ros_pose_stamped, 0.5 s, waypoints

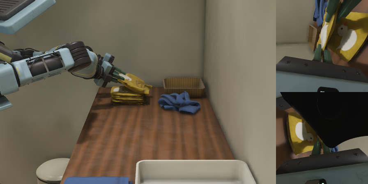R 726 61 124, 90 7 -42, 43 -25 87, 8. L 773 136 128, 75 -44 -49, -42 24 -87, 8. Base. Camera -116 -1616 649, 46 83 -30, 87 -49 -2
right_pose: {position: {x: 0.7256, y: 0.0608, z: 0.1244}, orientation: {x: 0.656, y: 0.531, z: 0.442, w: 0.305}}
right_gripper: {position: 0.0082}
left_pose: {position: {x: 0.7733, y: 0.1358, z: 0.1276}, orientation: {x: -0.432, y: 0.747, z: -0.438, w: 0.252}}
left_gripper: {position: 0.0078}
base: {forward: 0.0000, left: 0.0000, turn_left: 0.000}

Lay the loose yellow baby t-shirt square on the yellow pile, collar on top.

right_pose: {position: {x: 0.7048, y: 0.0724, z: 0.0957}, orientation: {x: 0.649, y: 0.530, z: 0.446, w: 0.315}}
right_gripper: {position: 0.0070}
left_pose: {position: {x: 0.7513, y: 0.1486, z: 0.0992}, orientation: {x: -0.431, y: 0.739, z: -0.448, w: 0.260}}
left_gripper: {position: 0.0068}
base: {forward: 0.0003, left: -0.0001, turn_left: 0.000}
